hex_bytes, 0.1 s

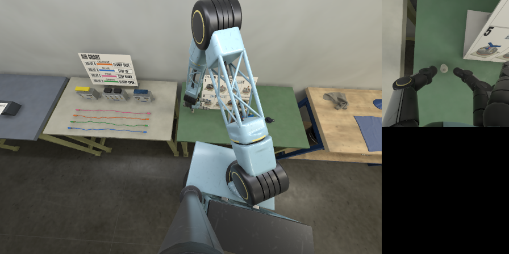R 18 957 590, 4 93 36, 100 -4 -2, 37, tips 0 -31 176, 30 125 157, 0 29 178, -30 125 157. Camera 1072, 0 92 38, 100 0 0

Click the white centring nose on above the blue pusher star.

7F780380E800800800C13800800800800800800800800800800800800
